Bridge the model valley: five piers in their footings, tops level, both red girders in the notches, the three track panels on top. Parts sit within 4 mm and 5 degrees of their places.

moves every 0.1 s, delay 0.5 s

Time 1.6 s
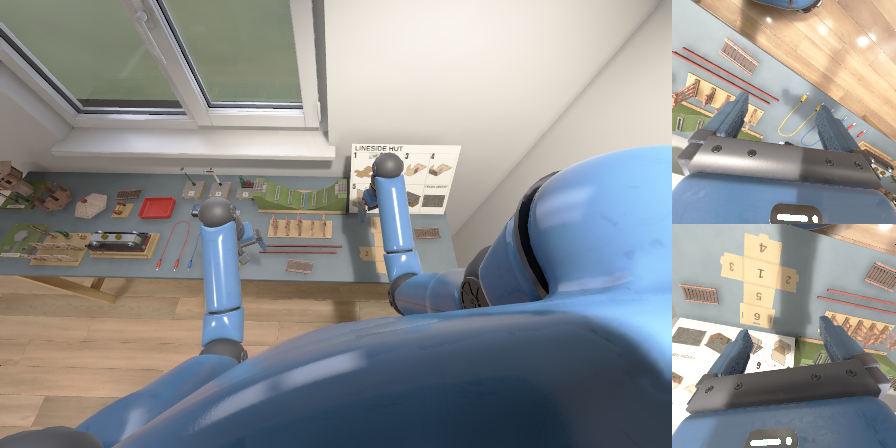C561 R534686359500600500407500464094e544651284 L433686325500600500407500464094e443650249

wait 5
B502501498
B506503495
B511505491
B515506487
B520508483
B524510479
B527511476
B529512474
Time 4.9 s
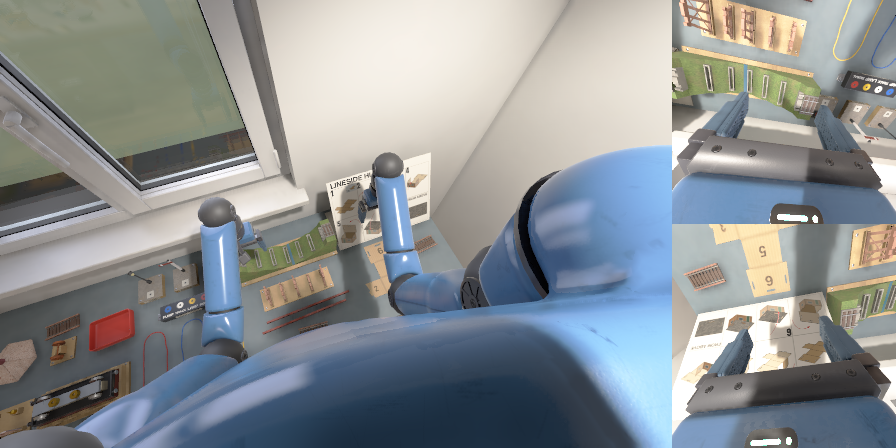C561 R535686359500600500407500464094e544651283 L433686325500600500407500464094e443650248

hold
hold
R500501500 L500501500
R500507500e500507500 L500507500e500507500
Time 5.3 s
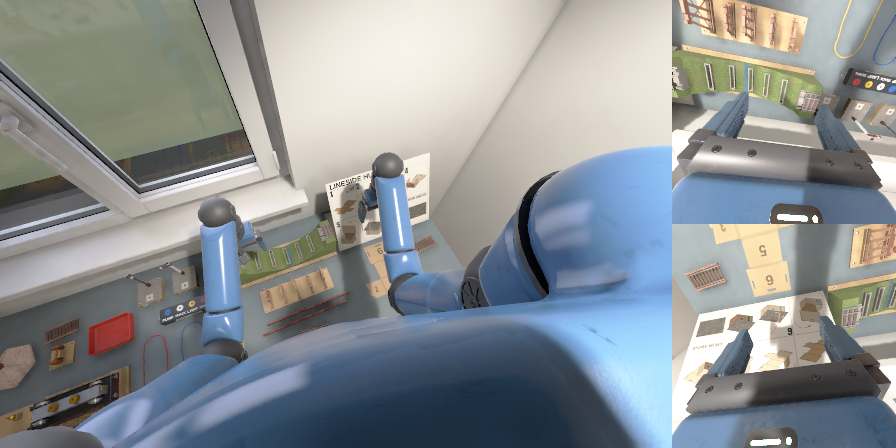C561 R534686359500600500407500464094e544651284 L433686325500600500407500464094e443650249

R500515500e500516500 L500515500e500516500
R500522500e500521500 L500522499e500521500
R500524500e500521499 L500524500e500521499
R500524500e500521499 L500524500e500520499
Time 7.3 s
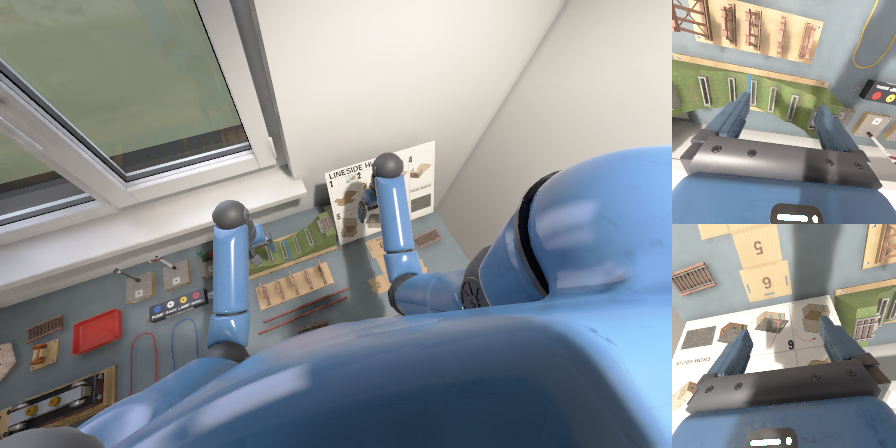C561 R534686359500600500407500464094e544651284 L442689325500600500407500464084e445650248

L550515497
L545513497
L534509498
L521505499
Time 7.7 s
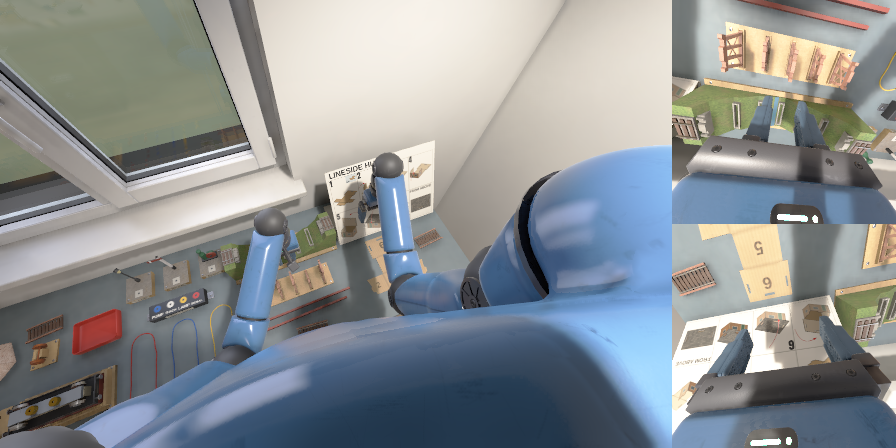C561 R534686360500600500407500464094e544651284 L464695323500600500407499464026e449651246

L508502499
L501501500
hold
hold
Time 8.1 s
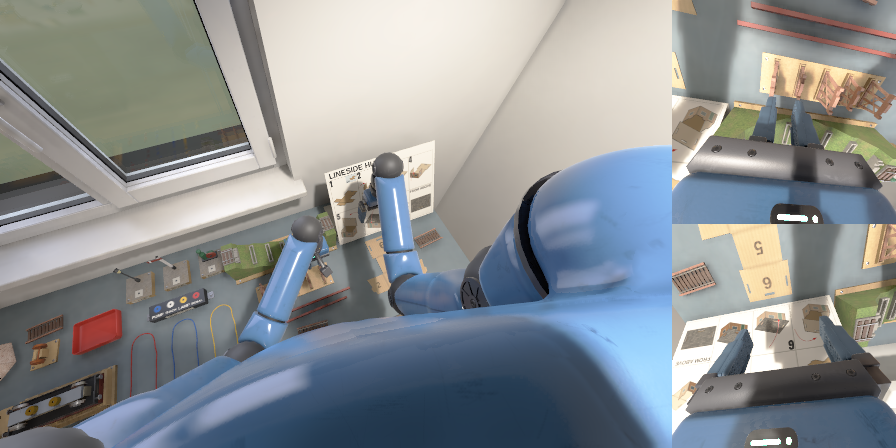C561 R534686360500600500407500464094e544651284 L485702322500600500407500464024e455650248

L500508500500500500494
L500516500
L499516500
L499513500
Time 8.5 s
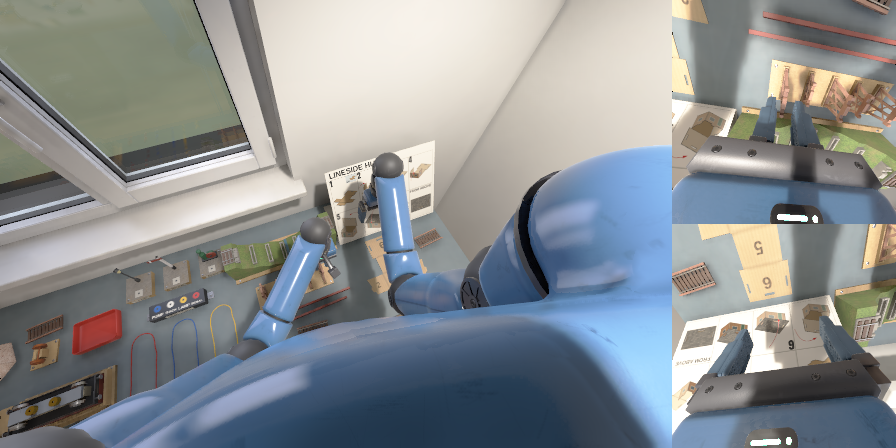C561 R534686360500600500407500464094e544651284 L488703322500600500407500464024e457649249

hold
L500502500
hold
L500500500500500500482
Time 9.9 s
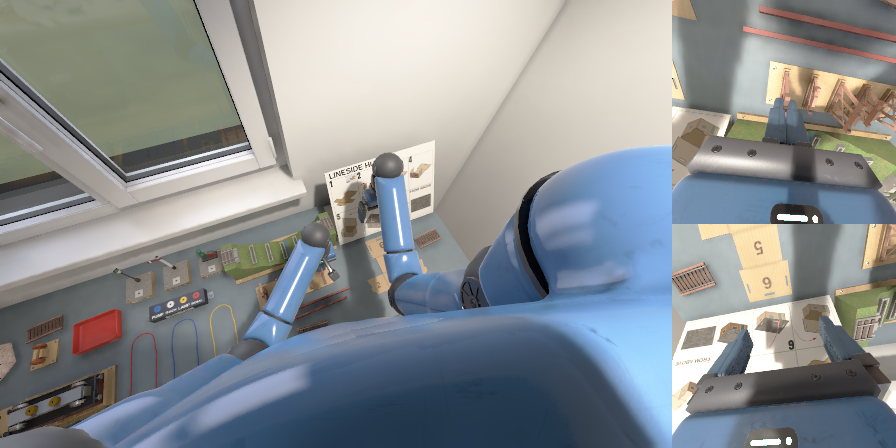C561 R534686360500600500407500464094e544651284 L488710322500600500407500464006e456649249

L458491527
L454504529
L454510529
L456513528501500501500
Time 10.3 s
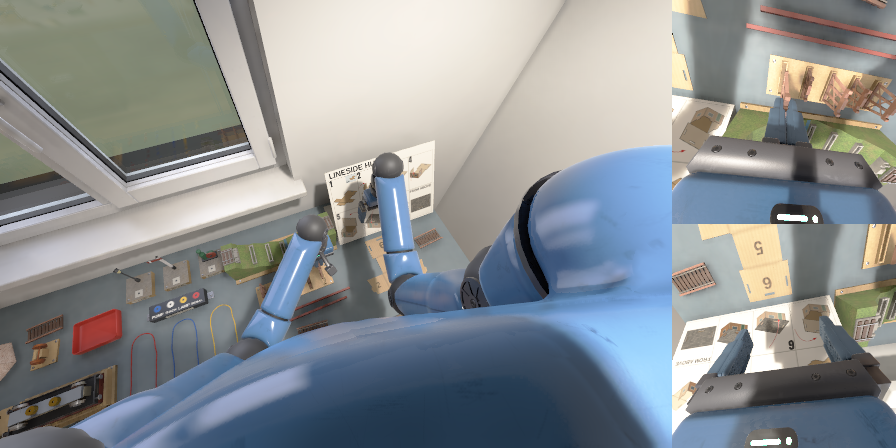C561 R534686360500600500407500464094e544651284 L485699324500600500407500464005e456649249

L459515525
L472516517
L486516509
L495510503
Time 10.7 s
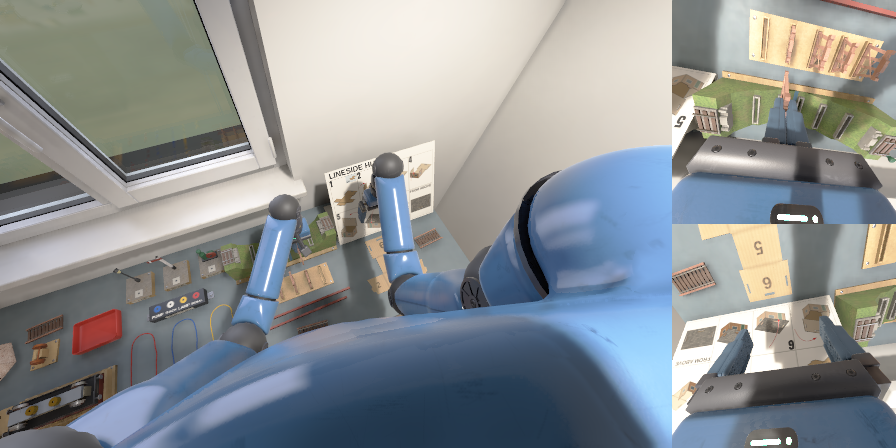C561 R534686359500600500407500464094e544651284 L467696335501600499407500464005e453647257

hold
hold
hold
L500500500
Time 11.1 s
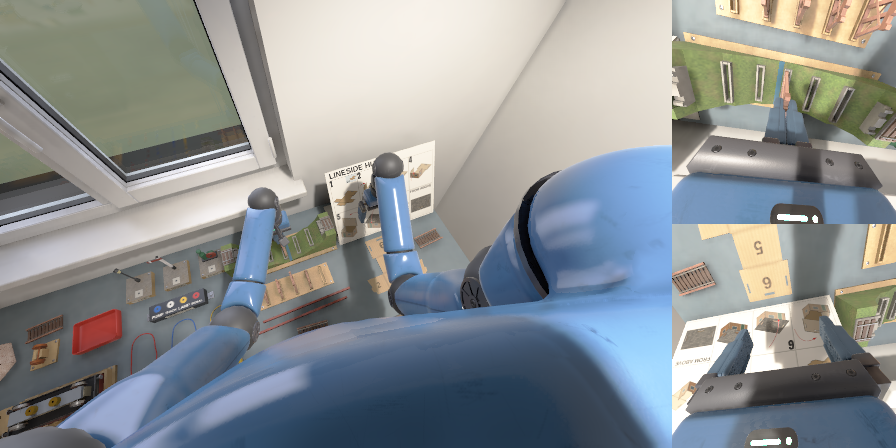C561 R534686359500600500407500464094e544651284 L452703344500600499407500464005e448644265

L500501501
L500502501
L500503500
L500505499
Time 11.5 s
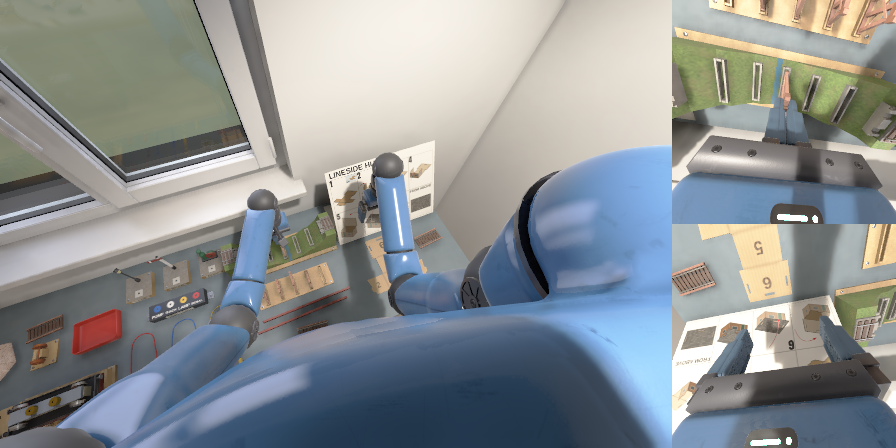C561 R534686360500600500407500464094e544651284 L452704345500600500407500464005e448644265

L500506499
L500505500
L500505500500499500500
L500504500500497500500
L500502500500497500500
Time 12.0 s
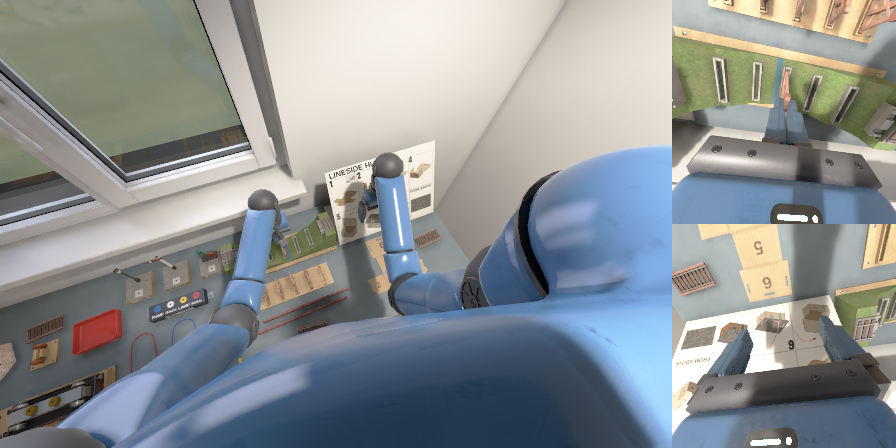C561 R534686359500600500407500464094e544651284 L452705345500600500407500464005e448643265

L500500500500497500500
hold
hold
L500500500500499500515
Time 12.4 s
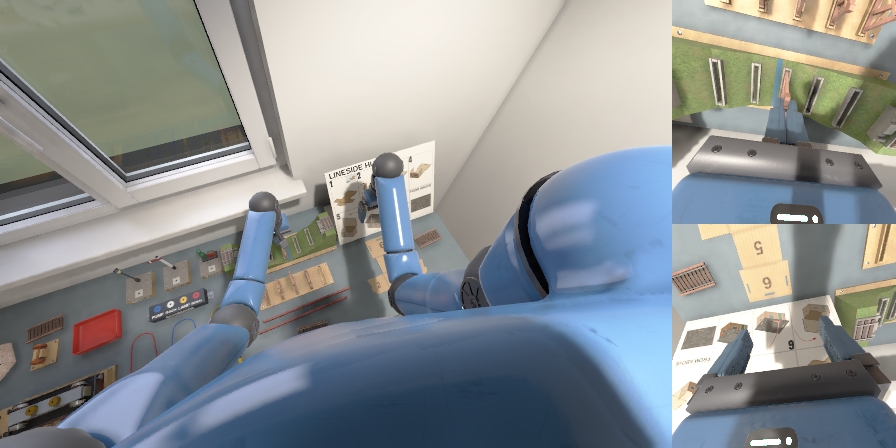C561 R534686360500600500407500464094e544651284 L452708345500600500407500464006e448643266

hold
hold
hold
hold
hold
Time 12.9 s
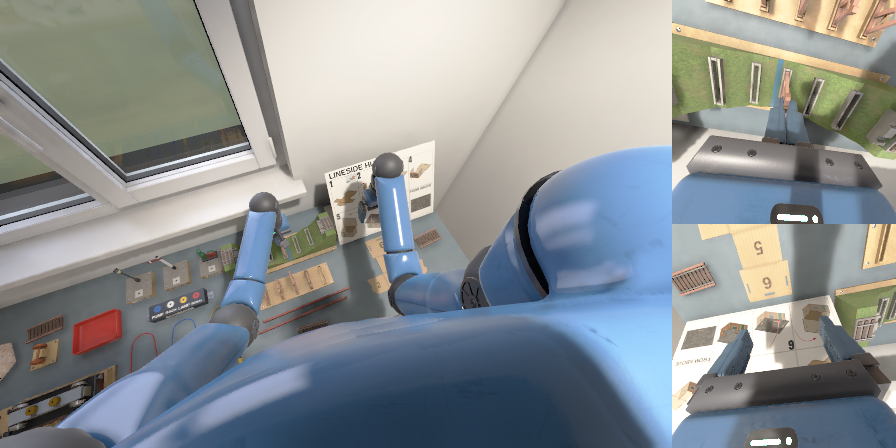C561 R534686360500600500407500464094e544651284 L452708345500600500408500462006e448643266

hold
hold
hold
hold
L500489499
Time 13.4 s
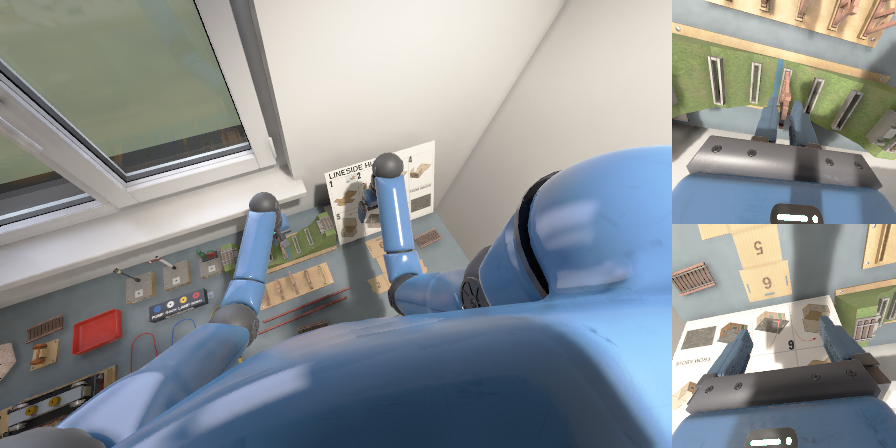C561 R534686359500600500407500464094e544651284 L452708345500600500408500461021e448643266

L502479496500500500504
L508483481
L514493464500501500500
L517501454500502500500
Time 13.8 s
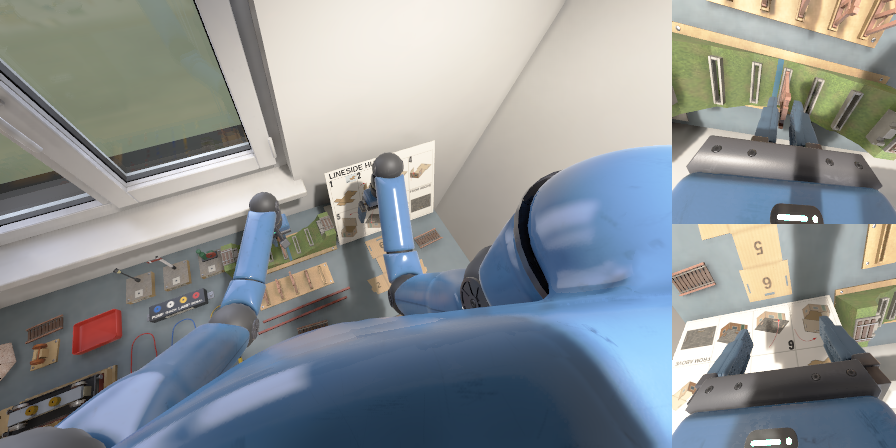C561 R534686360500600500407500464094e544651284 L452708345500600500408500461021e448643266

L518505454
L518507456500501500500
L516506459500501500500
L512505469
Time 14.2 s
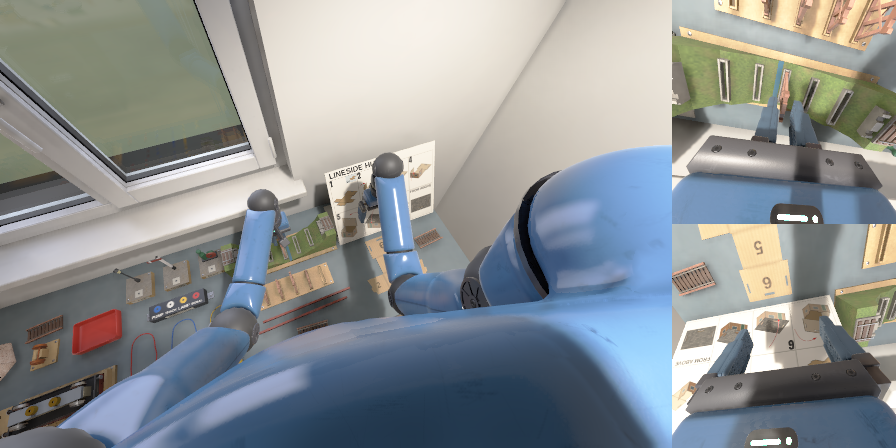C561 R534686359500600500407500464094e544651284 L453702342500600500408500461021e448645262

L507503480499501499500
L503502491
L501501497
L501500500500500500500
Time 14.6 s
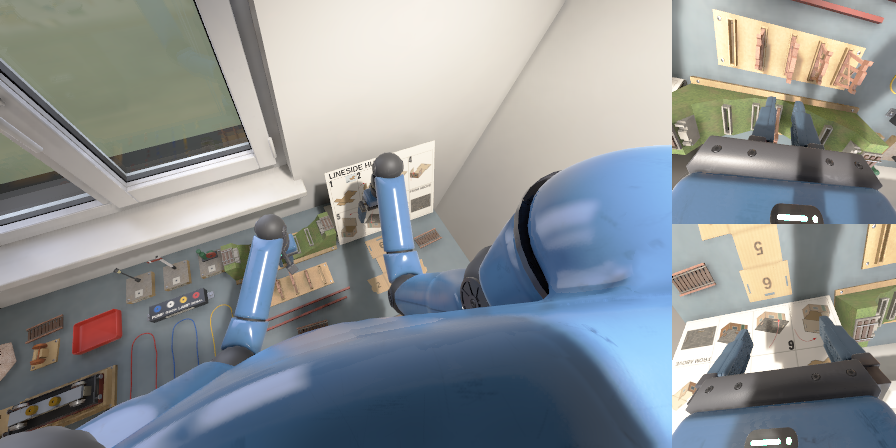C561 R534686360500600500407500464094e544651284 L460704323499600501407500463025e449651244

hold
L500501500500500500494
L500508500
L500515500
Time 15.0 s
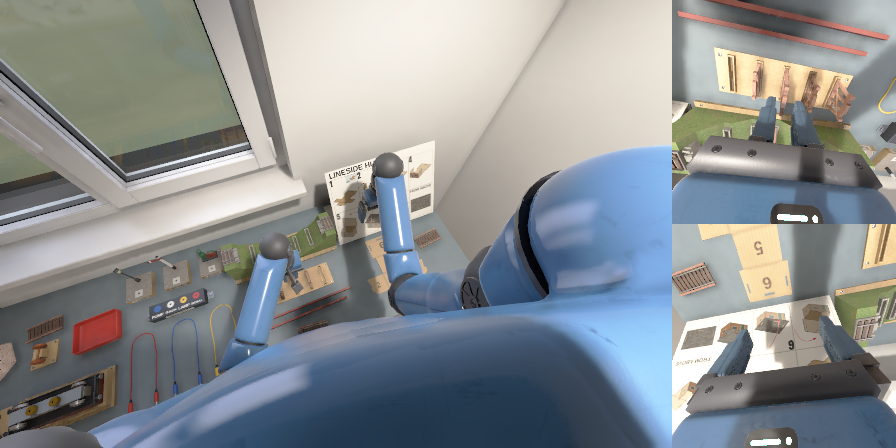C561 R534686360500600500407500464094e544651284 L464705313500600500407500464025e448653235

L499516500
L499513500
L500507500
hold
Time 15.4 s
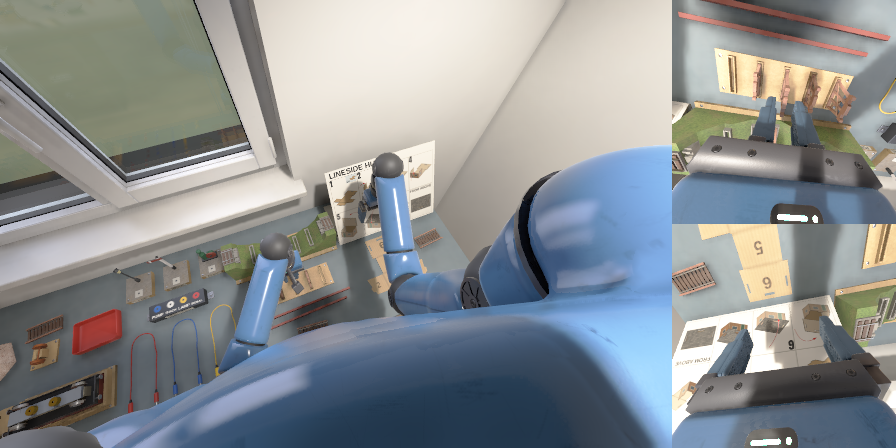C561 R534686359500600500407500464094e544651284 L464705313500600500407500464025e448653234

hold
L500500500500500500482
hold
hold
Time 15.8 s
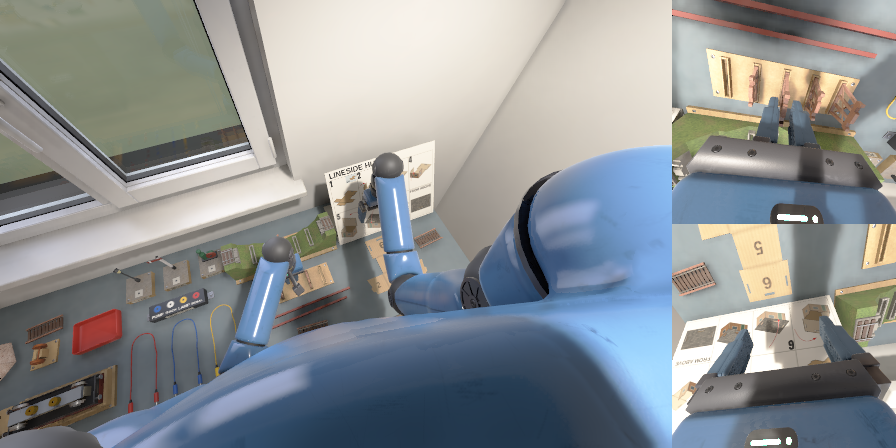C561 R534686359500600500407500464094e544651284 L464712313500600500407500464019e448653234

hold
hold
hold
hold
hold
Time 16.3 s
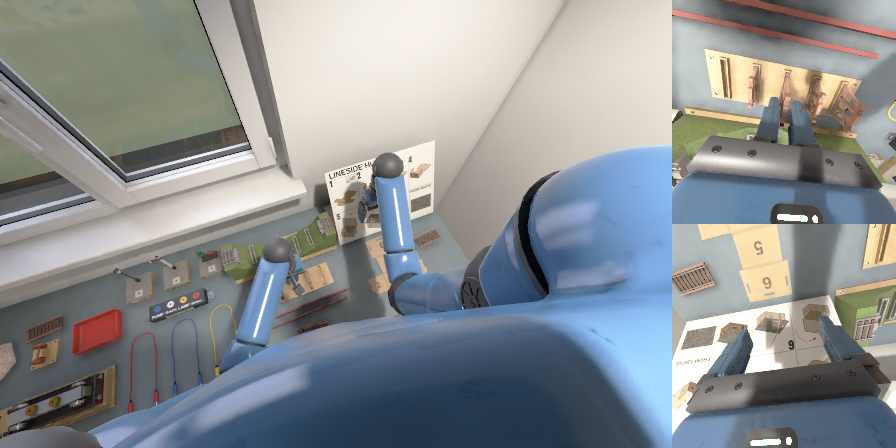C561 R534686360500600500407500464094e544651284 L464712313500600500407500464012e448653234

L500489500
L500480505
L500479523
L500483542
L499487551
L499491554
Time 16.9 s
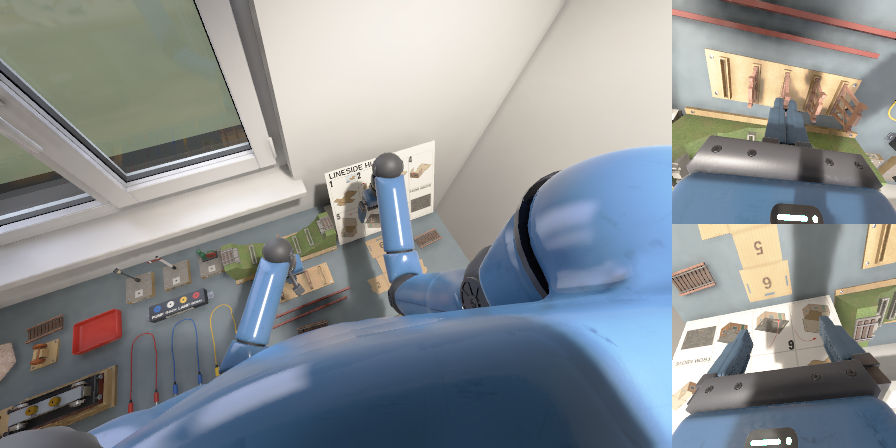C561 R534686360500600500407500464094e544651284 L464712313500600500407500464006e448653234

L499493554
L499496550
L500503534
L500509517
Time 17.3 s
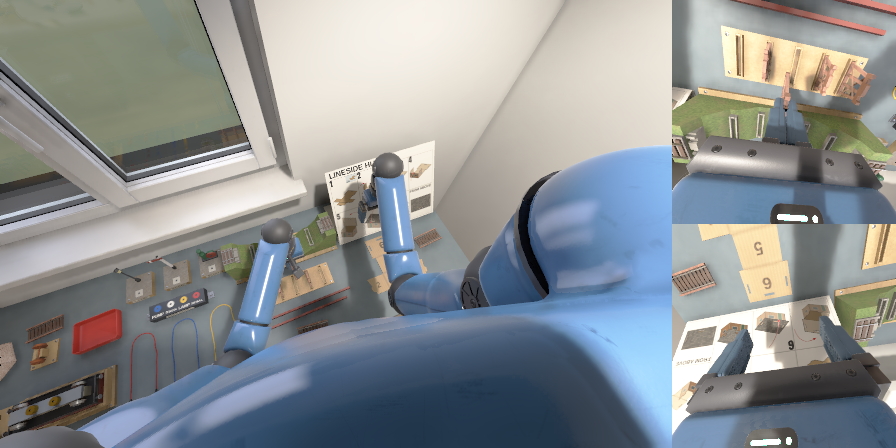C561 R534686360500600500407500464094e544651284 L464704325500600500407500464005e449651244

L500507506
hold
L500500499
hold
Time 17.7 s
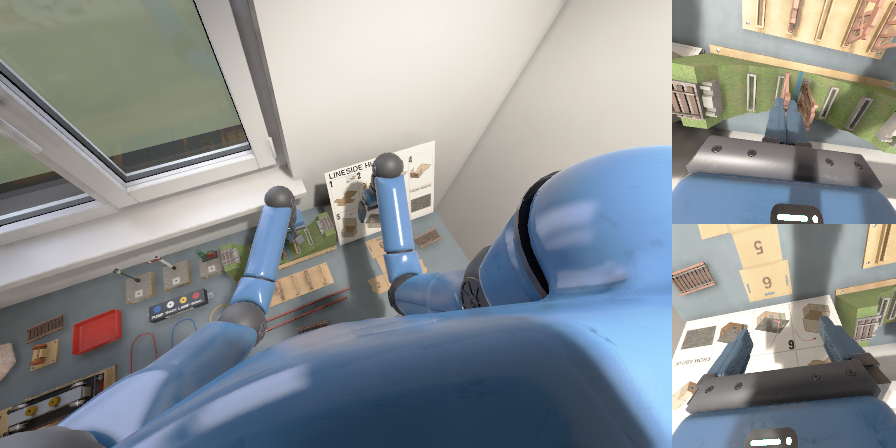C561 R534686359500600500407500464094e544651284 L464702347500600499407500464005e452643266

hold
hold
L500501500
L500502500
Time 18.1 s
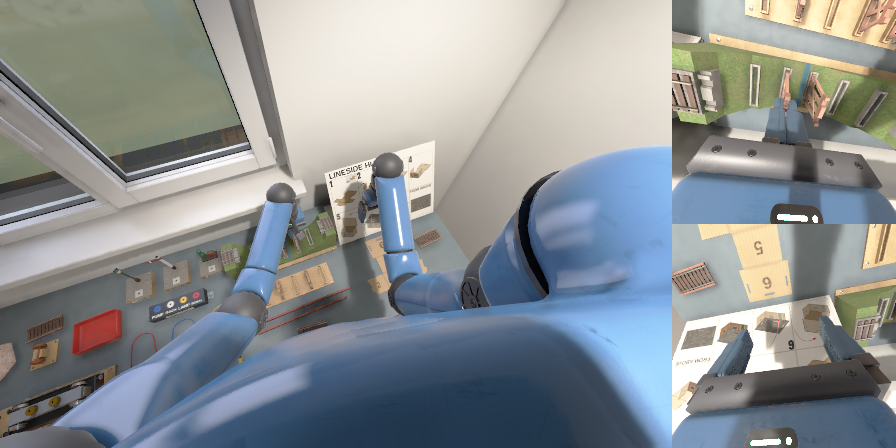C561 R534686360500600500407500464094e544651284 L464704350500600500407500464005e452640271

L500503500
L500505500
L500506500
L500505500
L500504500
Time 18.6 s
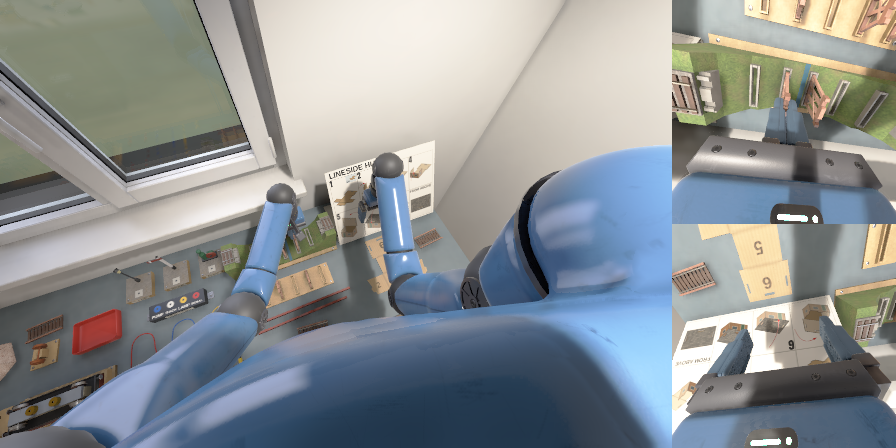C561 R534686359500600500407500464094e544651284 L464705350500600500407500464005e452640271

L500503500500498500500
L500502500500496500500
hold
hold
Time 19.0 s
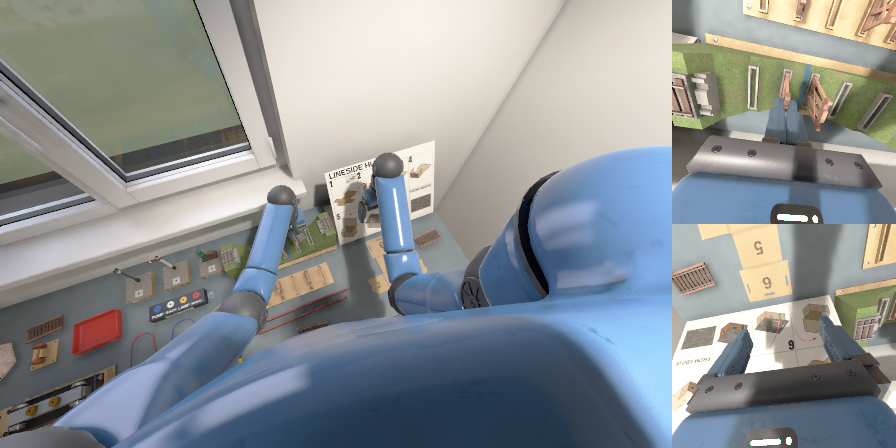C561 R534686360500600500407500464094e544651284 L464707350500600500407500464005e452640271

L500501500500498500515
hold
hold
hold
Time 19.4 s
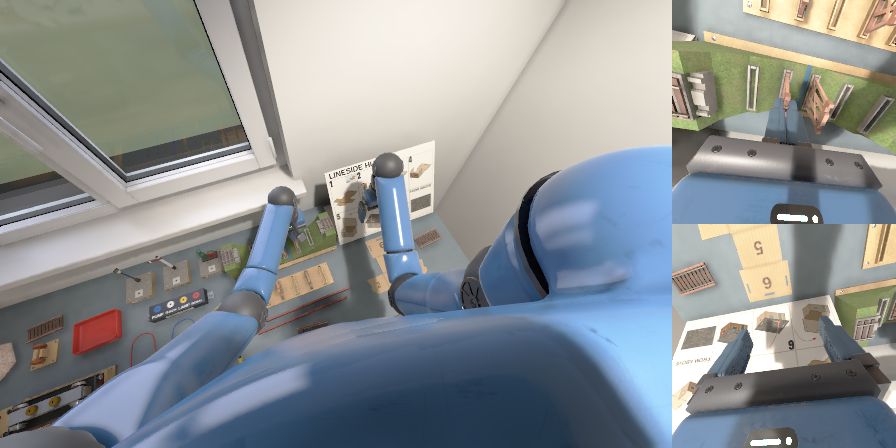C561 R534686360500600500407500464094e544651284 L464708350500600500407500462006e453640272

hold
hold
hold
hold
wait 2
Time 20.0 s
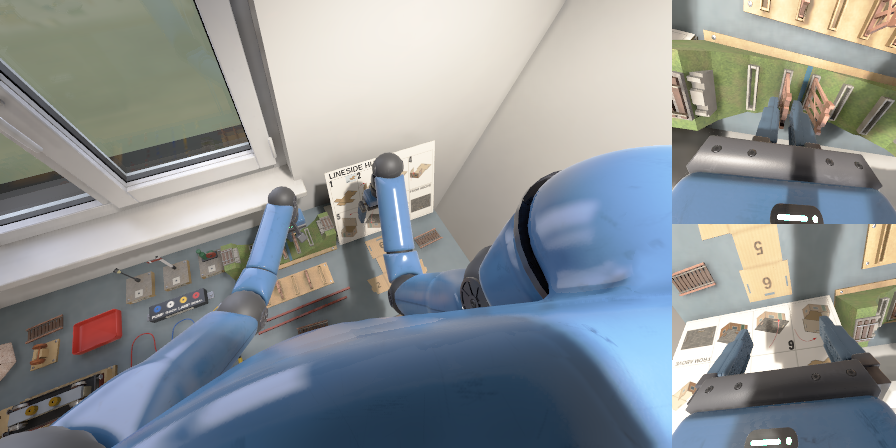C561 R534686359500600500407500464094e544651284 L464708350500600500408500461021e453640272

hold
hold
L500485499
L497472494500501500504
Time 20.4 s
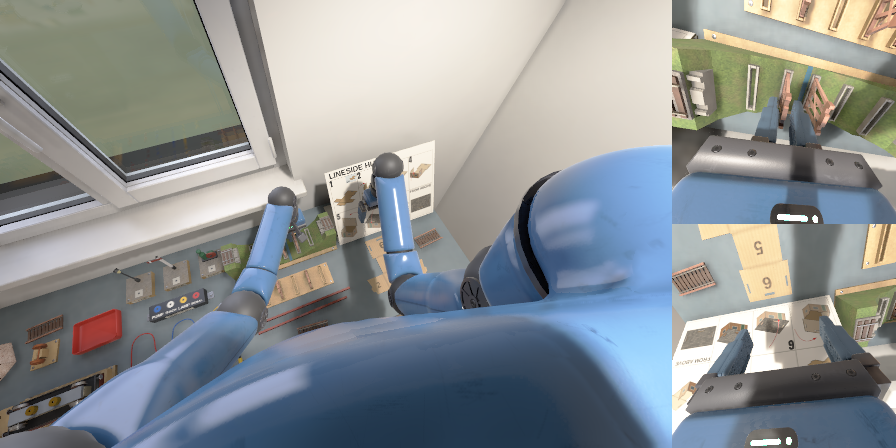C561 R534686360500600500407500464094e544651284 L464708350500600500408500460021e453640272

L489476478
L480489460500501500500
L476500451500501500500
L475507449
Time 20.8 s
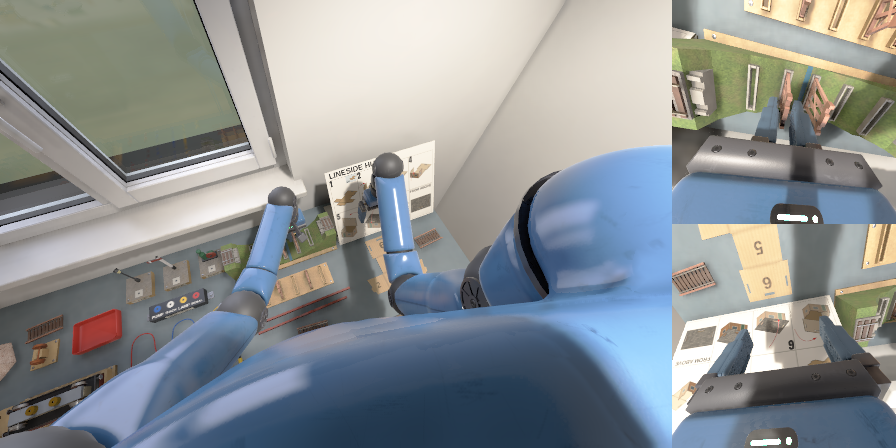C561 R534686359500600500407500464094e544651284 L464708350500600500408500460021e453640272

L475511450499501500500
L475513451
L476514452500501501500
L478513454500501501500
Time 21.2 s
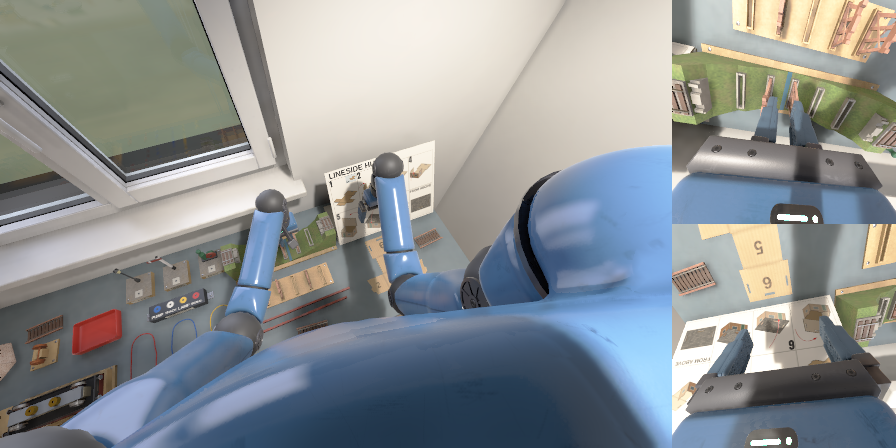C561 R534686359500600500407500464094e544651284 L458699339500600501408500462025e450645262

L482509464
L488506476
L494503488
hold
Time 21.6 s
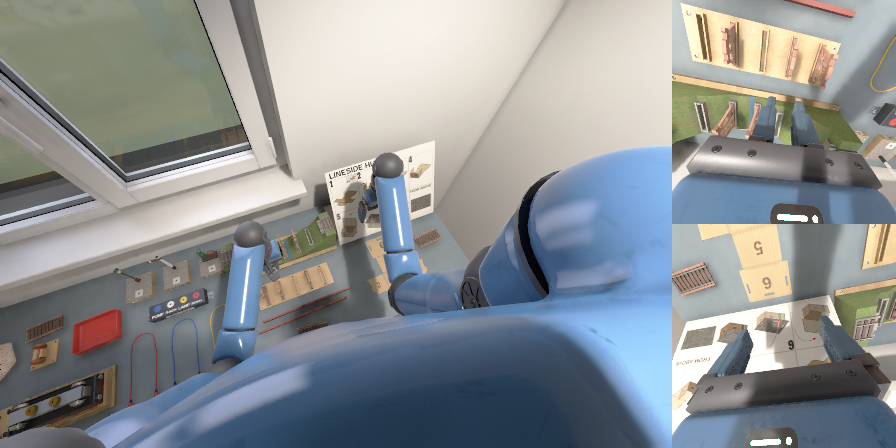C561 R534686360500600500407500464094e544651284 L447704317500600500407500463025e446652240

hold
L500500501500501500500
L500500500
hold
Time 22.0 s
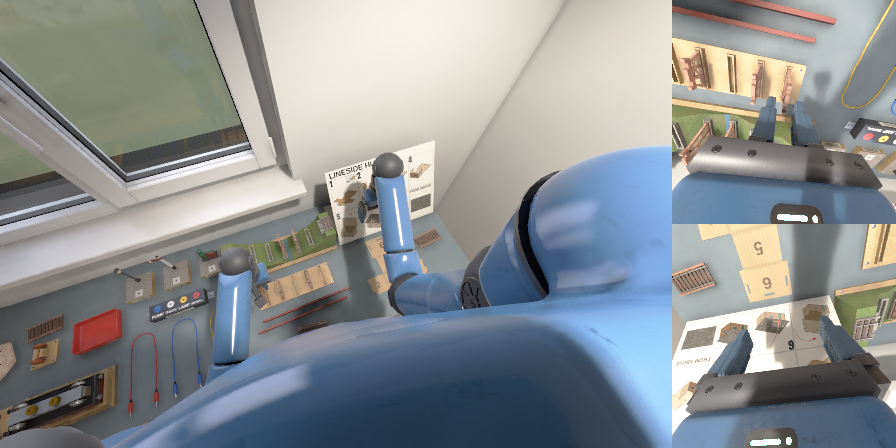C561 R534686360500600500407500464094e544651284 L440708304500600500407500464025e446654225

L500501499500500500494
L500508500
L500515500
L500516500
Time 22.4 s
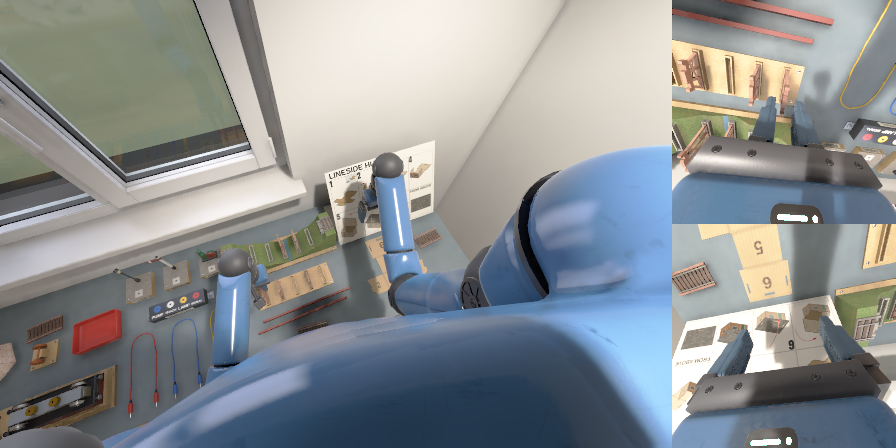C561 R534686359500600500407500464094e544651284 L440708303500600500407500464025e446653223

L500514500
L500508500
hold
hold
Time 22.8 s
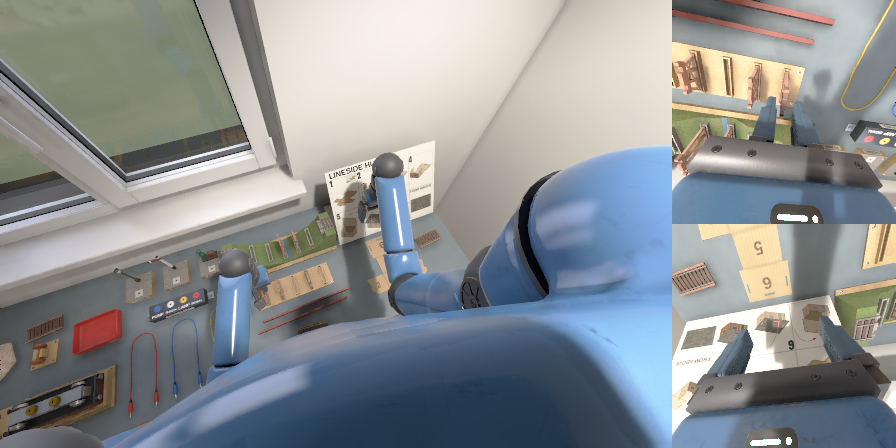C561 R534686360500600500407500464094e544651284 L440710303500600500407500464019e446654223

L500499499500500500482
hold
hold
hold
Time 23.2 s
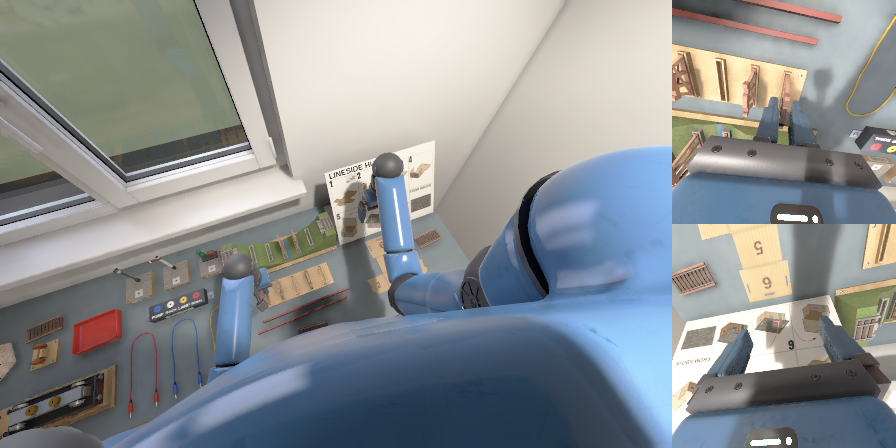C561 R534686360500600500407500464094e544651284 L440715303500600500407500464019e446654223

hold
hold
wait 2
L500490500
L500480502
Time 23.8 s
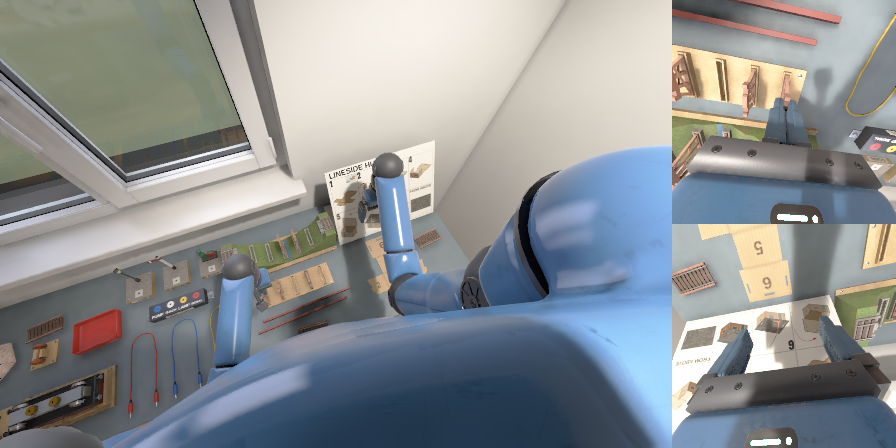C561 R534686360500600500407500464094e544651284 L440715303500600500407500464006e446654223

L500470509
L500464519
L500470532
L500481543
L499491550
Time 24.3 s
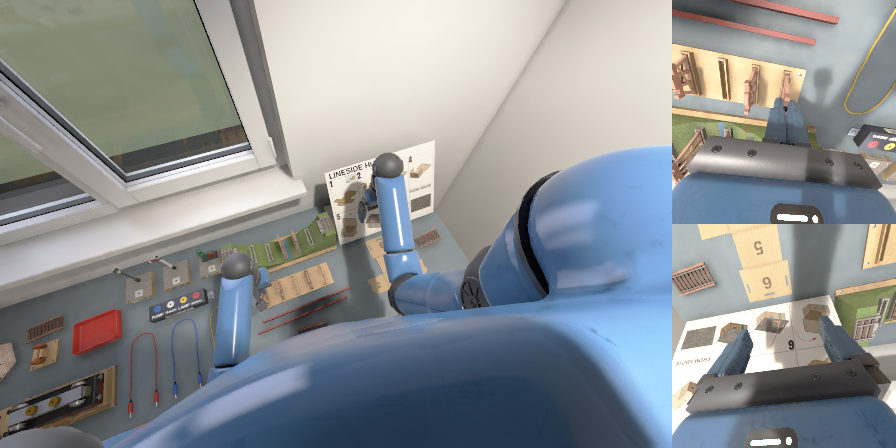C561 R534686359500600500407500464094e544651284 L440712303500600500407500464006e446654223

L499497551
L500504549
L500509543
L500513527
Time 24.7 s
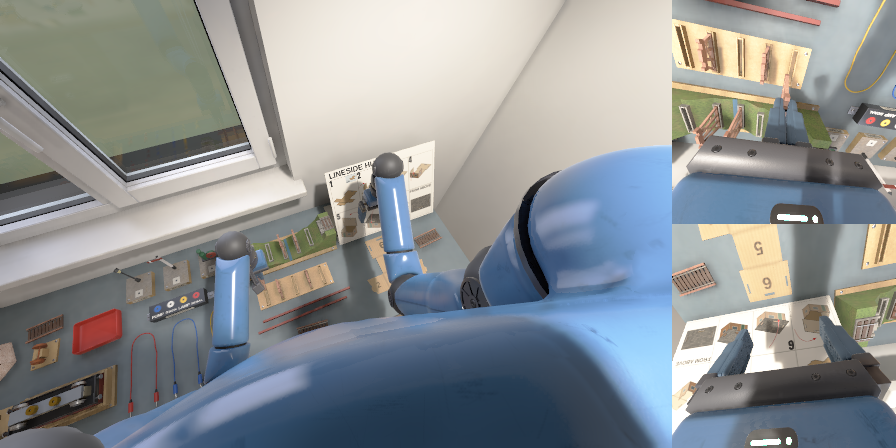C561 R534686360500600500407500464094e544651284 L440699314500600500407500464006e445653232

L500515511
L500510502
hold
hold
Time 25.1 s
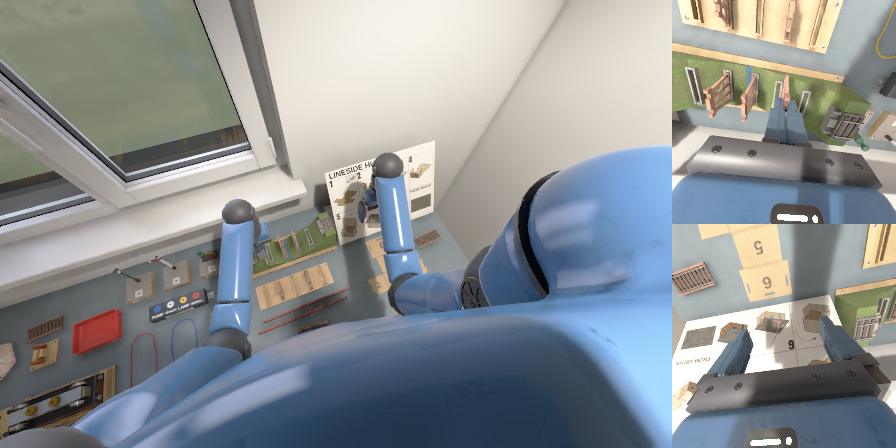C561 R534686359500600500407500464094e544651284 L440699335500600499407500464005e444648254

hold
L500501500
L500502500
L500503499
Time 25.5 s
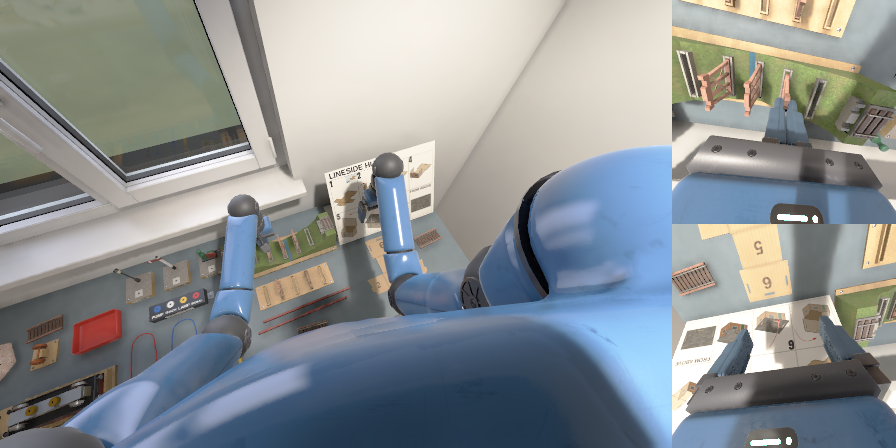C561 R534686359500600500407500464094e544651284 L440704341500600500407500464005e444646261

L500504499
L500505499
L500505500
L500505500
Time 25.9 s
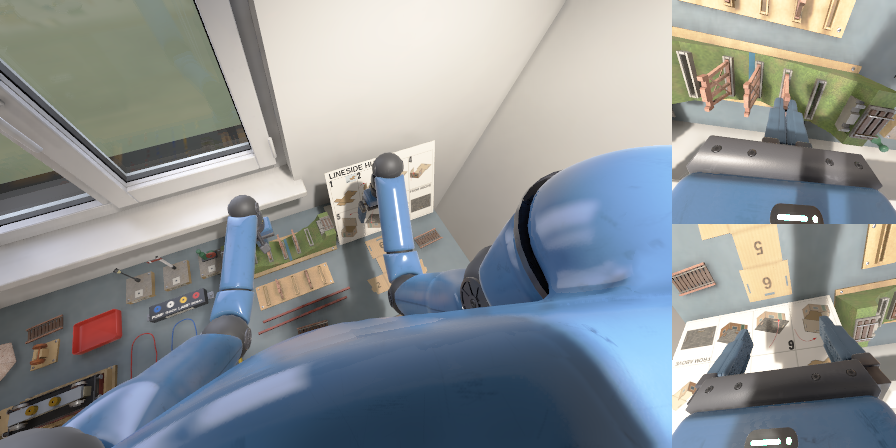C561 R534686359500600500407500464094e544651284 L440704340500600500407500464005e444646260

L500505500500498500500
L500503500500496500500
L500501500500497500500
hold
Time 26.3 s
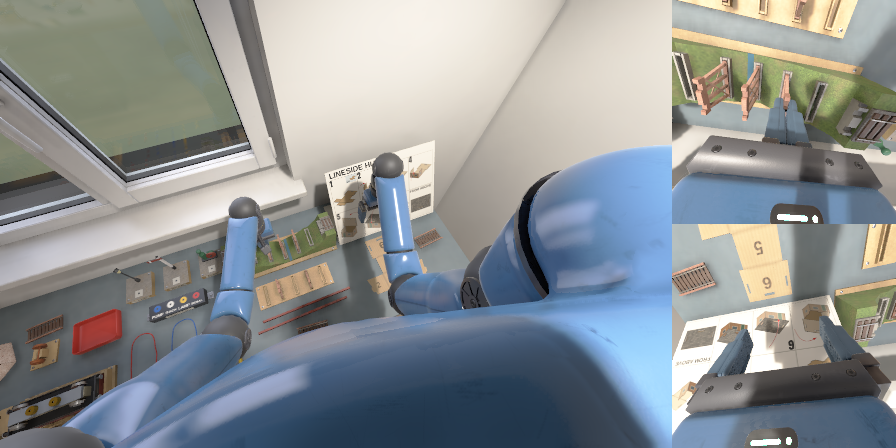C561 R534686360500600500407500464094e544651284 L440706340500600500407500464006e444646260

hold
L500501500500498500515
hold
hold
